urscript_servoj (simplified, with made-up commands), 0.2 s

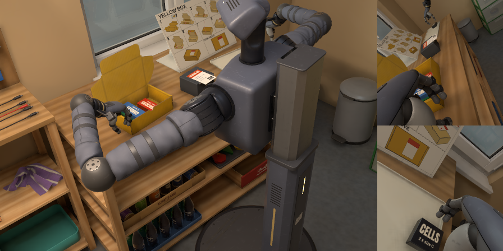R joints 29 86 -41 59 102 -42 -14, 457 -742 65, 0 0 -100, 94 -34 -1, 63, tips 15 8 125, 24 86 126, 6 86 126, -10 40 66, -21 39 60. L joints 55 71 -54 109 118 -68 -57, 443 242 142, 2 -16 -99, -9 98 -17, 30, tips 14 -24 125, 24 -69 125, 7 -69 126, -10 -40 66, -21 -40 60. Torso joints 601. Base. Camera -571 940 1064, 55 -57 -62, -75 -66 -6
right: servoj([0.5064, 1.5073, -0.7159, 1.0260, 1.7787, -0.7346, -0.2409])
right: rq_move(87)
right: set_thumb([0.015, 0.008, 0.125])
right: set_index([0.024, 0.086, 0.126])
right: set_middle([0.006, 0.086, 0.126])
right: set_ring([-0.010, 0.040, 0.066])
right: set_little([-0.021, 0.039, 0.060])
left: servoj([0.9668, 1.2442, -0.9380, 1.8993, 2.0672, -1.1793, -0.9904])
left: rq_move(175)
left: set_thumb([0.014, -0.024, 0.125])
left: set_index([0.024, -0.069, 0.125])
left: set_middle([0.007, -0.069, 0.126])
left: set_ring([-0.010, -0.040, 0.066])
left: set_little([-0.021, -0.040, 0.060])
set_torso([0.601])
set_base([0.000, 0.000, 0.0000])

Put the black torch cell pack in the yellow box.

right: servoj([0.4782, 1.4794, -0.7269, 1.0036, 1.7969, -0.6912, -0.2638])
right: rq_move(86)
left: set_thumb([0.015, -0.024, 0.125])
left: set_little([-0.022, -0.040, 0.059])
set_base([0.000, 0.000, 0.0002])
